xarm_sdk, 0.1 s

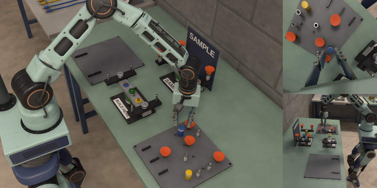R 526 -170 947, 0 0 -100, -82 58 0, 36. Base. Camera 32 -833 1935, 30 63 -72, 90 -43 0
arm.set_servo_cartesian([525.6, -170.0, 947.3, 179.9, 0.0, -125.4])
arm.set_gripper_position(222)
base.move(0.0, 0.0, 0.0)

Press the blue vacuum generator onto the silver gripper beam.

arm.set_servo_cartesian([525.1, -168.7, 939.3, 179.9, 0.0, -125.4])
